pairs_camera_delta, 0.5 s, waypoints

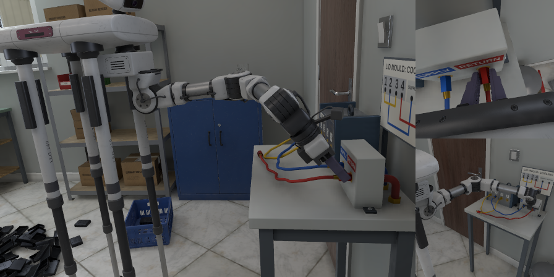R 324 86 739, 68 73 9, -17 27 -95, 18. Base. Camera 380, -8 -96 -27

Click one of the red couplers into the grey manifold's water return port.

position x=-9 y=+0 z=+2 rotation rx=-0.2 ry=+0.3 rz=-1.0 grip=+15 | base forward=-1 left=+0 turn_left=-0.1
